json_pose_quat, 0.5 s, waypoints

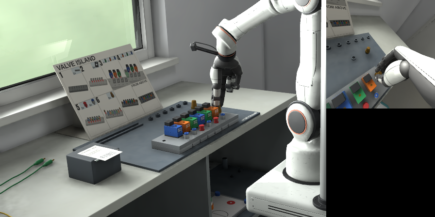R 509 -183 79, 5 18 -98, 47 -87 -14, 8, tips 21 50 176, 33 75 177, 8 83 178, -15 61 79, -31 60 72. Base. Camera -564 1422 656, 61 -74 -29, -78 -62 -8
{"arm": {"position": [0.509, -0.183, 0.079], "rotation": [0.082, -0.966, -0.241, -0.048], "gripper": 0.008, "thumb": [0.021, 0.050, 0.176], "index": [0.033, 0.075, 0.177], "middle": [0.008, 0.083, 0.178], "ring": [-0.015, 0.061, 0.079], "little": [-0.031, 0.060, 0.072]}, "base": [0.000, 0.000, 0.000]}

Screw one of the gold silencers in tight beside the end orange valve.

{"arm": {"position": [0.509, -0.185, 0.078], "rotation": [0.093, -0.979, 0.181, 0.002], "gripper": 0.000, "thumb": [0.023, 0.063, 0.172], "index": [0.032, 0.070, 0.175], "middle": [0.008, 0.075, 0.174], "little": [-0.030, 0.059, 0.073]}}
